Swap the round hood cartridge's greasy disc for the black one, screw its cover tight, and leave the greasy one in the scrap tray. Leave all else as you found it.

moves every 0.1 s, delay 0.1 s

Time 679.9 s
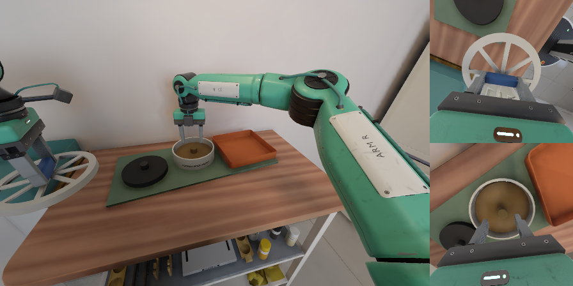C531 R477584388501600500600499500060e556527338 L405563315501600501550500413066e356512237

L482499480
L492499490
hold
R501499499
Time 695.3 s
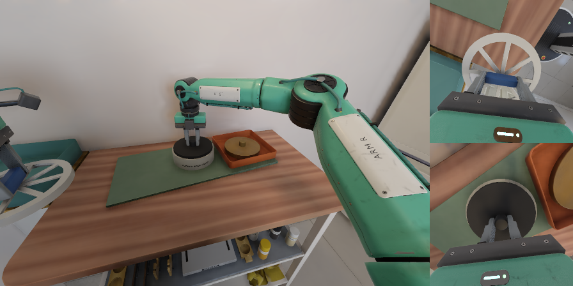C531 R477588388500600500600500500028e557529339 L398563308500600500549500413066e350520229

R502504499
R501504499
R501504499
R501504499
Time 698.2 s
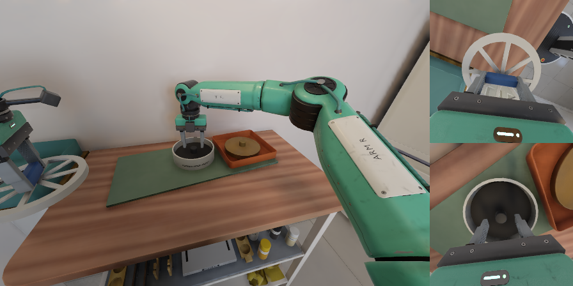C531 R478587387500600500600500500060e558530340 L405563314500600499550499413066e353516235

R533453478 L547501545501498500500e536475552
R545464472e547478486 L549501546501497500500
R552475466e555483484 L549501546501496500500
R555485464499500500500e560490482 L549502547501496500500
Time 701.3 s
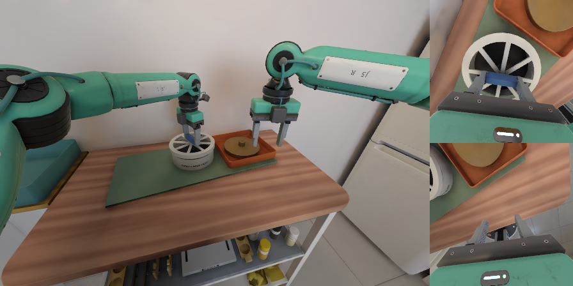C531 R537563349500600500600500500060e621522312 L476585388500600500565500424066e427522308

L499505499
L499505499
L499504498
L499504498500502500500
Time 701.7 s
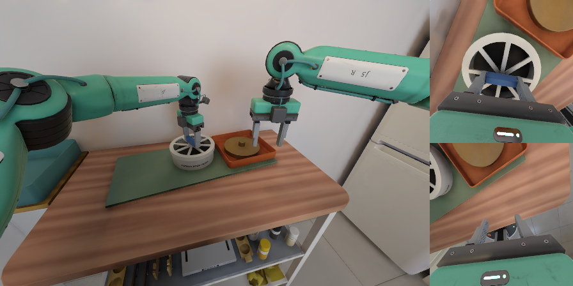C531 R537563349500600500600500500060e621522312 L476588388499600500566501424066e427523308

L499504498500514499500
L499504498500529499500
L499504498500544499500
L499504498500554500500
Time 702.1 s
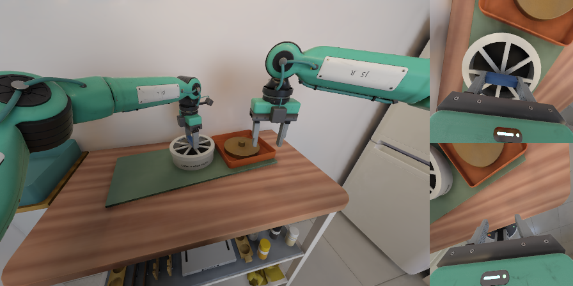C531 R537563349500600500600500500060e621522312 L476588388499600500542500409066e426524309

L499504498500558500500
L499504499500559500500
L499504499500559500500
L499504499500559500500
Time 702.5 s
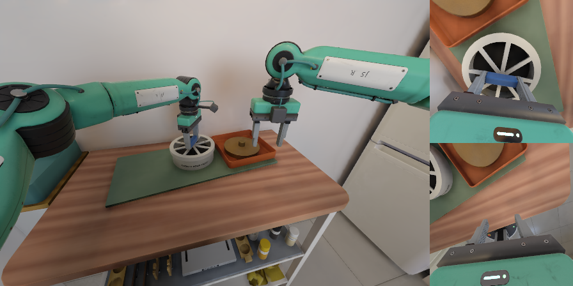C531 R537563349500600500600500500060e621522312 L476588388500600500461500408066e424528310

L499504499500559500500e499509503
L499504499500560500500
L499504499501559500500
L499504499501559500500
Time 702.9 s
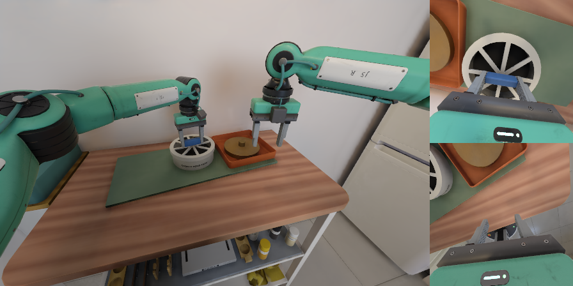C531 R537563349500600500600500500060e621522312 L476588388500600500405500470066e423531311

L499504499501559500500
L499504499501560500500
L499504499501560500500
L499504499501559500500
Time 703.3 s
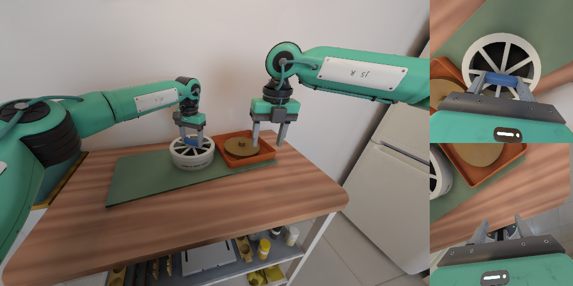C531 R537563349500600500600500500060e621522312 L476588388500600499415500552066e421535312

L499504499501559500500
L499504499501559500500
L499504499501559499500e499507502
L499504499501559499500
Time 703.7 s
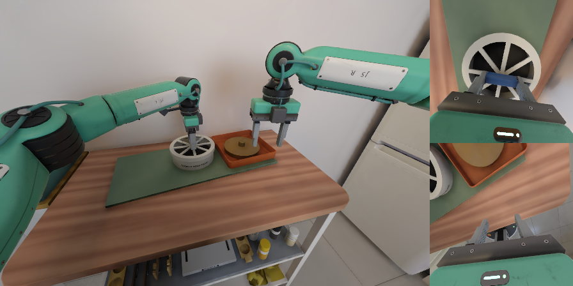C531 R537563349500600500600500500060e621522312 L476588388499600499483501599066e421538313

L500504499501559499500
L500504499501560499500
L500504499501559499500
L499504499501559499500
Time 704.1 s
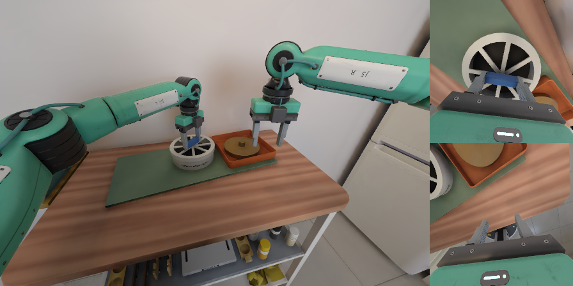C531 R537563349500600500600500500060e621522312 L476588388499600499564501577066e421540313

L499504498501559499500
L499504498500558499500
L499504498500550499500
L499504498500539499500
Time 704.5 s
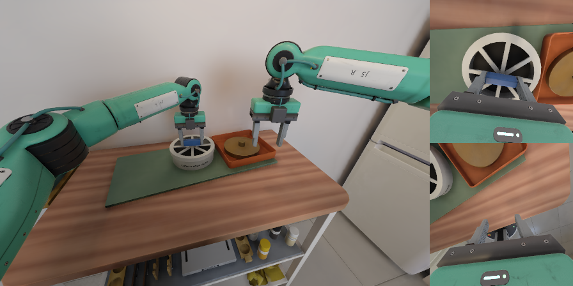C531 R537563349500600500600500500060e621522312 L476589388499600500600501505066e420542314

L499504498500523499500
hold
hold
hold
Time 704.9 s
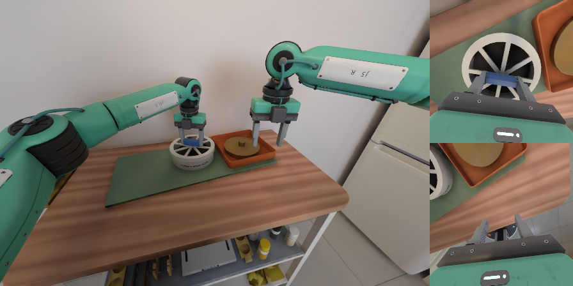C531 R537563349500600500600500500060e621522312 L476589388499600500597501477066e420543314

L499501498
L499500498500500499514
L499499498
hold
hold
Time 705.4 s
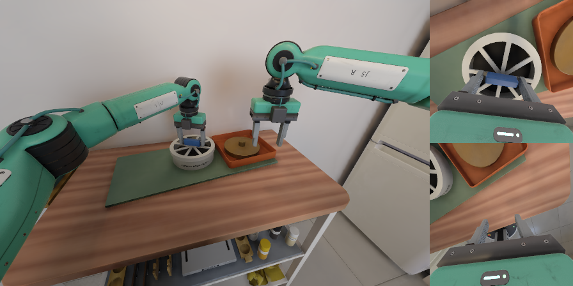C532 R537563349500600500600500500060e621522312 L476589388500600500597500478080e419543314

L499499499500497499506
L499499499500481500500
L499498499500463500500e504495500
L500498498500451500500
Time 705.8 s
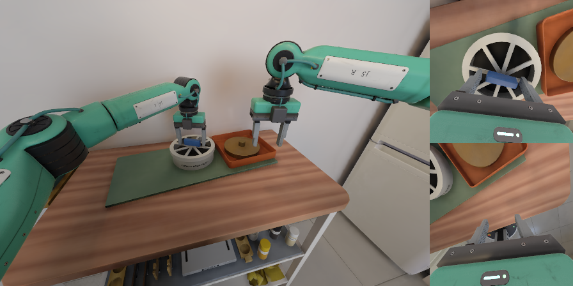C532 R537563349500600500600500500060e621522312 L476589388500600500600500496086e419543314

L500498498500446499500
L499499499500444499500
L499499499500443500500
L499499499500443500500
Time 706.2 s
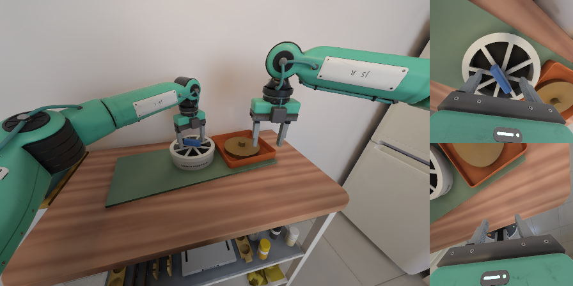C531 R537563349500600500600500500060e621522312 L476588388500600500574500568086e419540313

L500499499500443500500
L499499498500444499500
L499499498500444499500e504494500
L499499499500443500500
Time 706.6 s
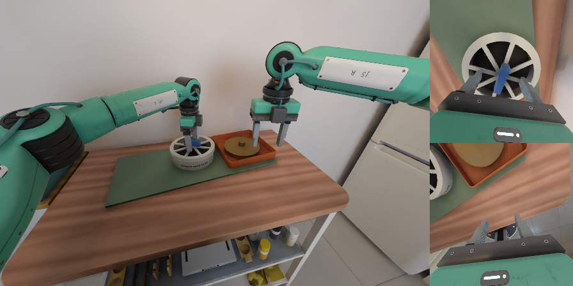C531 R537563349500600500600500500060e621522312 L476589388500600500500500600086e420539313

L500498499500443500500
L500499498500443500500
L499499498500445499500
L499499499500453499500
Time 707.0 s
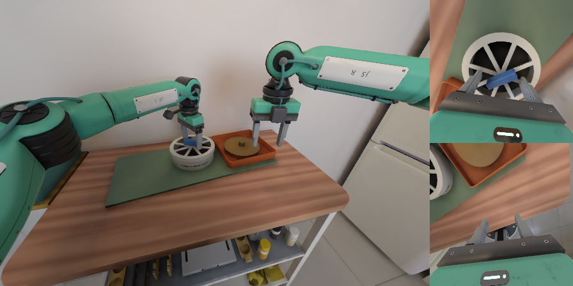C531 R537563349500600500600500500060e621522312 L476588388500600500426500568086e421536312

L499499499500463500500
L499499498500476500500
L500499498500486500460
L499499499500494500460
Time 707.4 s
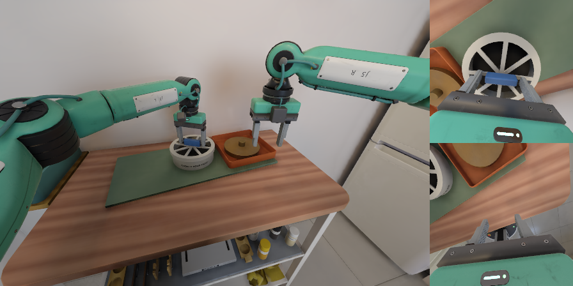C531 R537563349500600500600500500060e621522312 L476588388500600500404500526086e421534312

L499499499500499500460
L499499499500500500460
L499499499500503500490
L499501499500520500490
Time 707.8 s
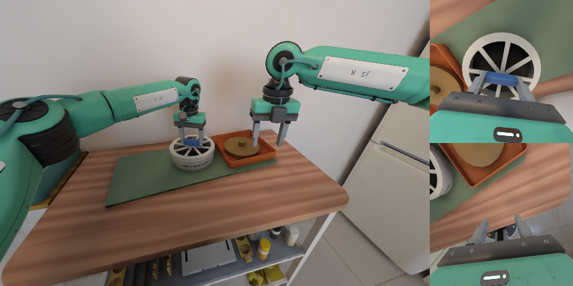C531 R537563349500600500600500500060e621522312 L476588388500600500403500523066e421534312

L499503499500538500490
L499503498500550500500
L499503498501555500500e500506503
L499503499501557500500
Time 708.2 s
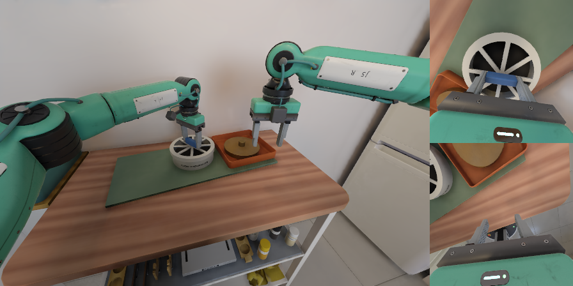C531 R537563349500600500600500500060e621522312 L476588388500600500431500572066e421536313

L499503499501557500500
L499503499501557500500
L499503499501556500500
L499503499501557500500
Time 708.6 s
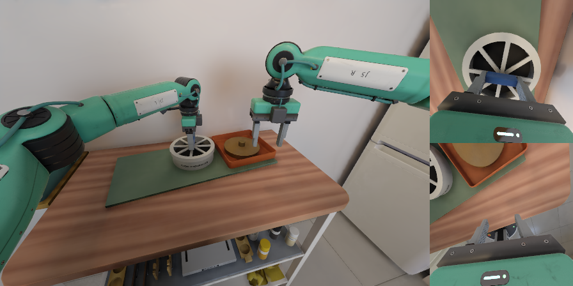C531 R537563349500600500600500500060e621522312 L476589388500600499506501600066e420538313

L499503499501557500500
L499503499501557500500
L499503499501557499500
L499503499501557499500
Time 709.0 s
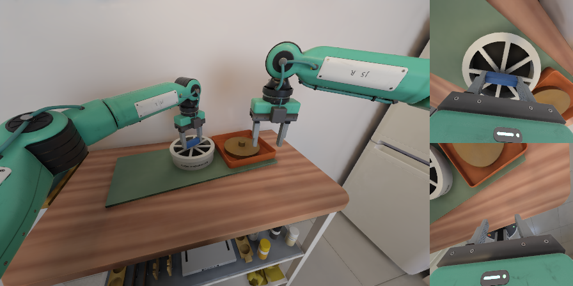C531 R537563349500600500600500500060e621522312 L476589388500600499577501563066e420541314

L499503499501555499500e499505501
L499503499501548499500
L499502499501538499500
L499501499501524499500
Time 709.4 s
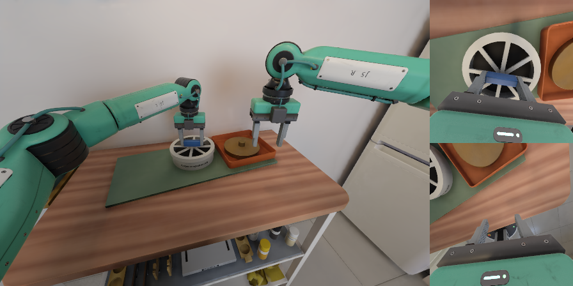C531 R537563349500600500600500500060e621522312 L476589388499600499600501495066e420542314

L499500499501514499514
hold
hold
hold
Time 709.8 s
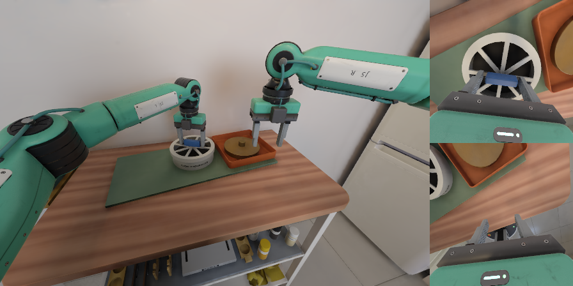C532 R537563349500600500600500500060e621522312 L476589388500600500597500477080e420543314

L500499498500497499506
L500499498500481500500
L499498499500463500500
L499498499500451500500
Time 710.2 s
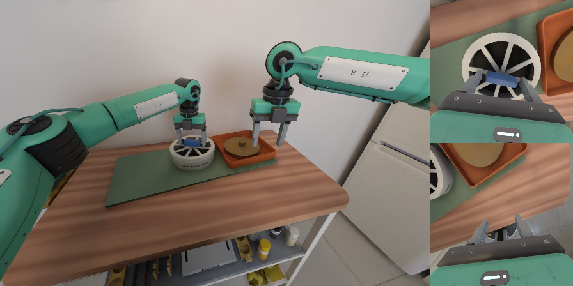C531 R537563349500600500600500500060e621522312 L476589388500600500600500495086e419543314

L499498499500445499500
L500499498500443499500
L499499499500443500500
L499499499500444500500e504494499
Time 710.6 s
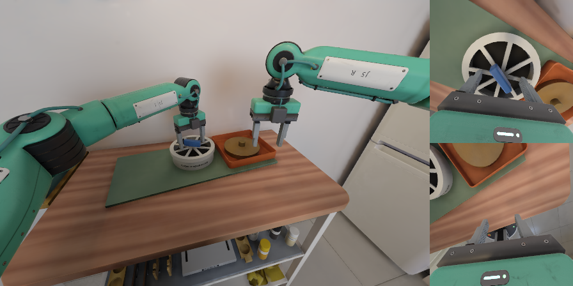C531 R537563349500600500600500500060e621522312 L476589388500600500574500568086e419541314

L499499499500443500500
L499499498500443500500
L500499498500443499500
L500498499500444499500
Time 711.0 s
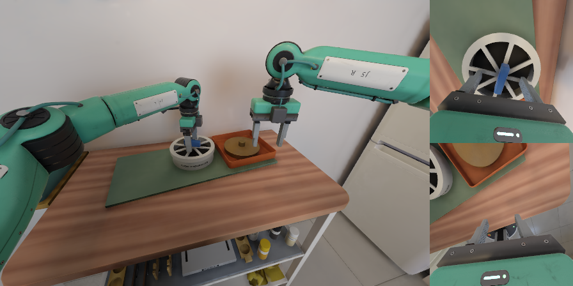C531 R537563349500600500600500500060e621522312 L476589388500600500500500600086e420538313

L499499499500444500500
L499499498500444500500
L499499498500445500500e505494499
L499499499500452500500
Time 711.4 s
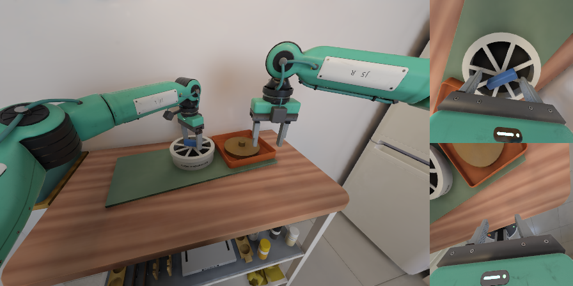C531 R537563349500600500600500500060e621522312 L476589388500600500427500568086e420537312

L500499499500462500500
L500499498500476499500
L499499498500487500460
L499499499500494500460
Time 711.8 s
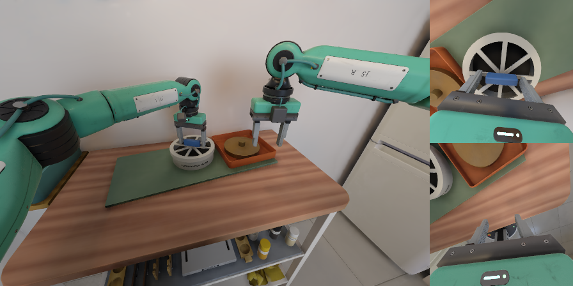C531 R537563349500600500600500500060e621522312 L476589388500600500404500527086e421534312

L500499499500498500460
L499499499500500500460
L499499498500501500490
L499499498500500500490
L499499498500500500490
R499499498
hold
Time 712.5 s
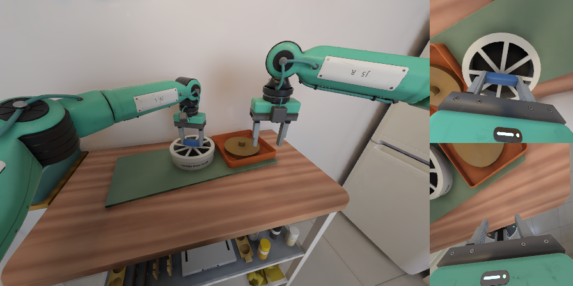C532 R537563349500600500600500500060e621522312 L476589388500600500403500523067e421534312

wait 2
L499507498500508500500
L499513498500518500500
L499515499500533500500
L499515499500545500500
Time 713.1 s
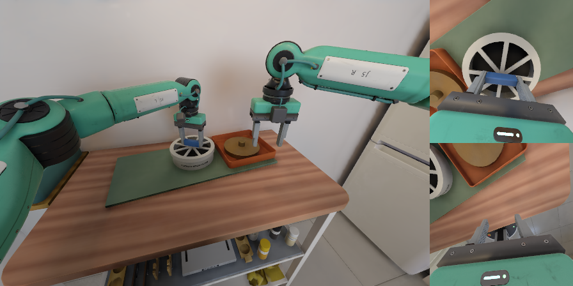C531 R537563349499600500600501500060e621522312 L476589388500600500406500535067e421535312

L499515499500552500500
L499515499501554500500
L499515499501554500500
L499514499501553500500
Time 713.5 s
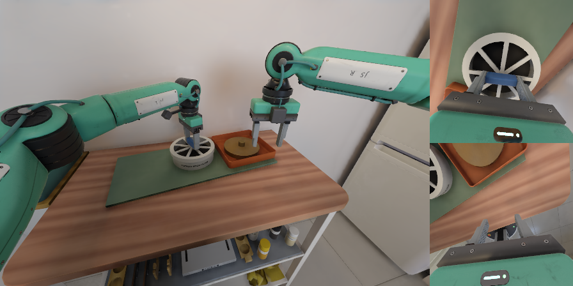C531 R537563349500600500600500500060e621522313 L476589388500600500451500587067e421538314

L499514498501553500500e497509503
L499514498501554500500
L499514498501554500500
L499514498501552500500
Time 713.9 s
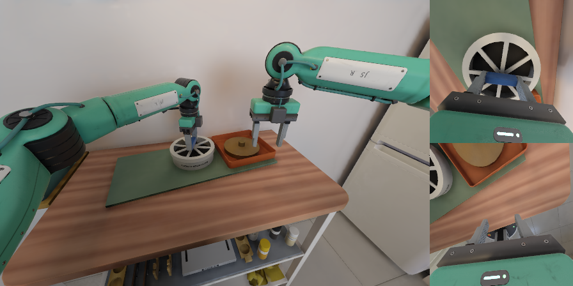C531 R537563349500600500600500500060e621522312 L476589388500600500526500597067e420539314

L499514498501543500500
L499514498501533499500
L499513498501525499500
L499513498501521499500
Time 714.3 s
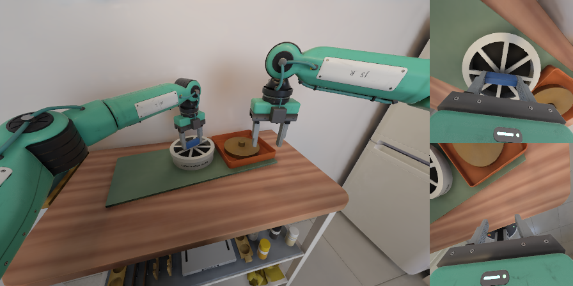C531 R537563349500600500600500500060e621522312 L476589388500600500577501564067e420541314

L499513498501519499500
L499513498501517499500
L499513498501516499500
L499500499500500500500
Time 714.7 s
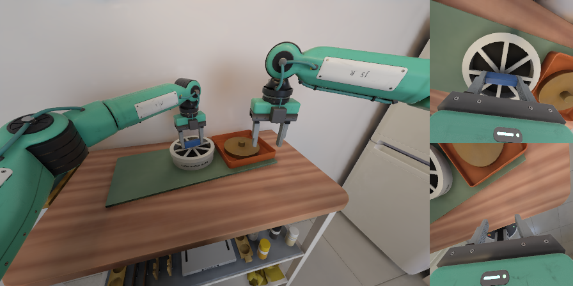C531 R537563349499600500600501500060e621522312 L476589388499600500590500544067e420542314

hold
hold
hold
hold
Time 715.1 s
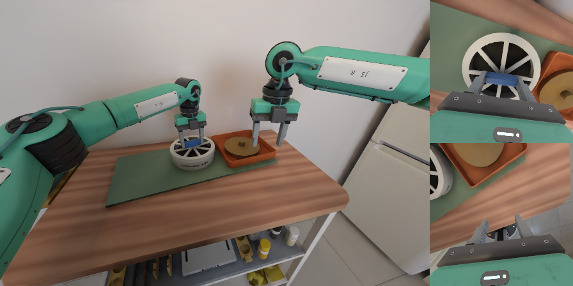C531 R537563349500600500600500500060e621522312 L476589388500600500590500543067e420541314

L499501499
L499506499500501500500
L499512499500502500500
L499513500500506500500
L499514500500510500500
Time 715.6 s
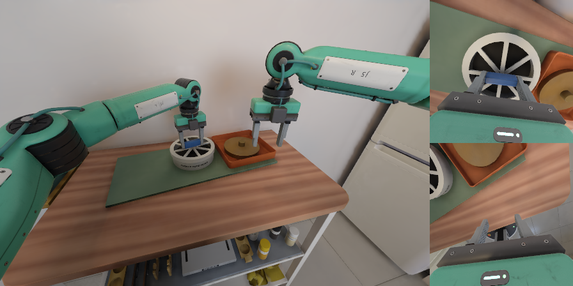C531 R537563349499600500600501500060e621522312 L476590388500600500590500543067e420542314

L499514500500509500500
hold
hold
L499508500500505500500
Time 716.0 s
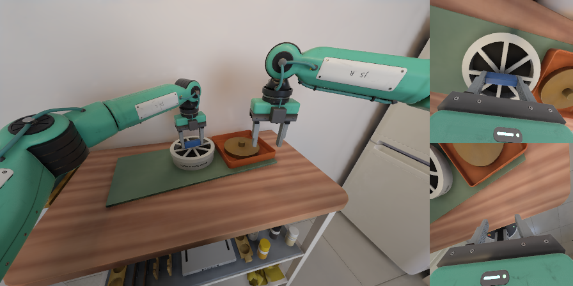C531 R537563349500600500600500500060e621522313 L476590389499600500592500540067e420542315

L499504499
L499502499500504500500
L499501499500503500516
hold
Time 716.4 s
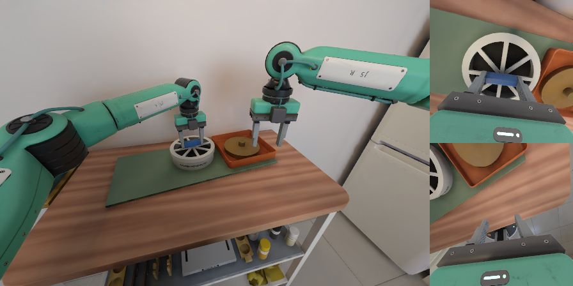C531 R537563349500600500600500500060e621522312 L476589388500600500592500538067e420542314

hold
hold
L499496498500500500527
L499490498
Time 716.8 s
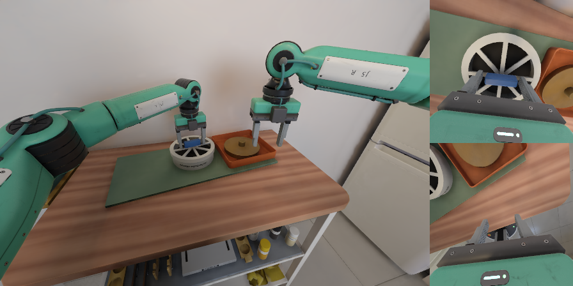C531 R537563349500600500600500500060e621522312 L476590388499600500593501536093e419542314

L500481499
L500467499
L499455498
L499449498
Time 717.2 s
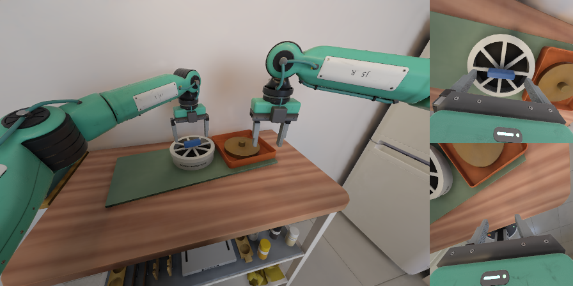C532 R537563349500600500600500500060e621522312 L476580388499600500593501537110e421538313

L499451498500500499500
L499462498
L500474498
L499487499
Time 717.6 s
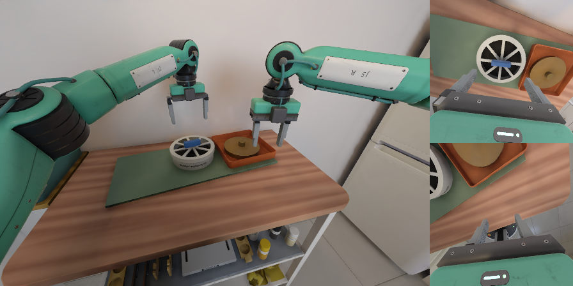C531 R537563349500600500600500500060e621522312 L476562388500600500593500537110e427530311

hold
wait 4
L500500498
hold
hold
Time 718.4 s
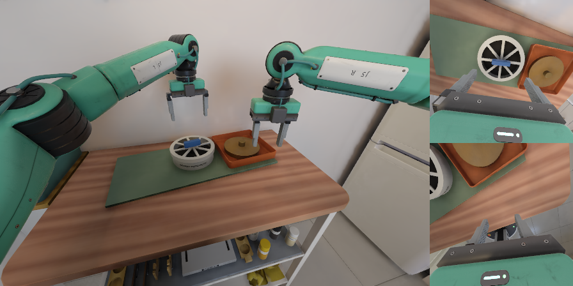C531 R537563349500600500600500500060e621522312 L476560388500600500593500537110e429528311

L499500498
hold
hold
hold
hold
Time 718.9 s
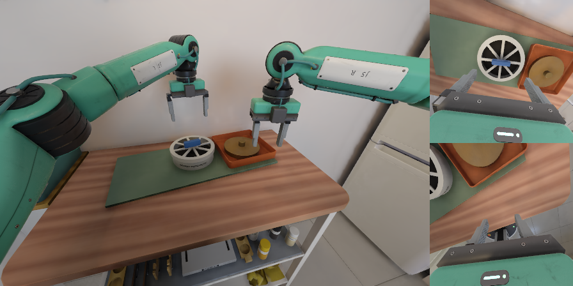C531 R537563349500600500600500500060e621522312 L476560388500600500593500537110e429528311

hold
hold
hold
hold
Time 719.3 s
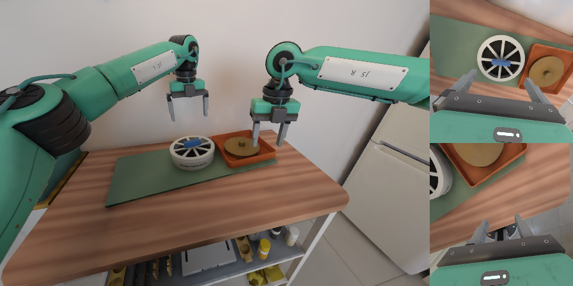C531 R537563349500600500600500500060e621522312 L476560388500600500593500537110e429528311

hold
hold
hold
hold
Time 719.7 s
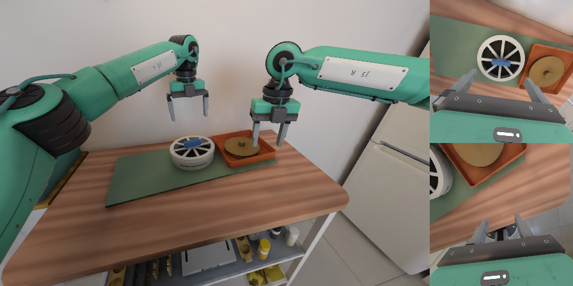C531 R537563349500600500600500500060e621522312 L476560388500600500593500537110e429528311

done
